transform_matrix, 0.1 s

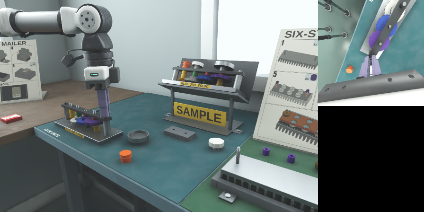R 580 -33 80, 0 0 -100, 87 50 0, 8. Base. Camera 166 -443 269, 82 49 -30, 50 -87 -4
matrix: -0.501 0.866 -0.002 0.580 0.866 0.501 0.002 -0.033 0.002 -0.001 -1.000 0.080; gripper: 0.008
base: 0.000 0.000 0.000

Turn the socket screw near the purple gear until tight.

matrix: -0.508 0.861 -0.002 0.580 0.861 0.508 0.001 -0.033 0.002 -0.001 -1.000 0.079; gripper: 0.023
